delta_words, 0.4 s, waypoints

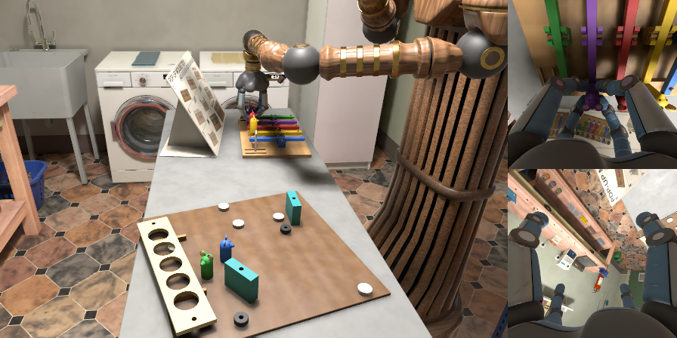R -201 -3 1274, -55 82 -17, 26 -3 -97, 195, tips 0 -110 179, 109 0 179, 0 109 179, -109 0 179. L 5 537 1485, 0 100 0, 76 0 -65, 25, tips 0 22 176, 21 -1 177, -1 -23 177, -23 0 177. Base. Camera 611, 1 46 89, 100 -3 0

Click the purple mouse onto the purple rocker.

R down 1m500500500r500500500 L up 18 tipaway 0 open 2t500501500i502500500m501499500r500500499 B500500500
